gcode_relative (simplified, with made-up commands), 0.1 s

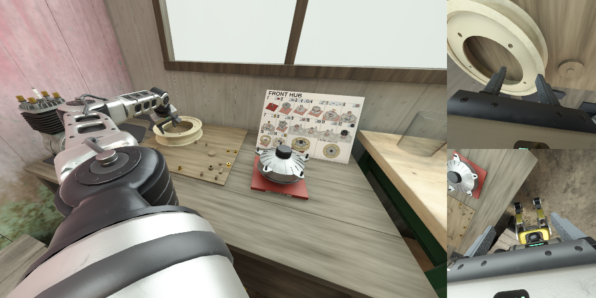R 341 25 488, 0 0 -100, 0 -100 0, 110. L 193 823 100, 11 46 -88, -95 -20 -22, 59. Base. Head 60 35. Camera 85 76 450, 42 71 -57, 86 -51 0

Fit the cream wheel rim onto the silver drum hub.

T2 G91 G1 X-1.0 Y-2.7 Z0.3 A-1.7 B-1.2 C3.2 S59.0
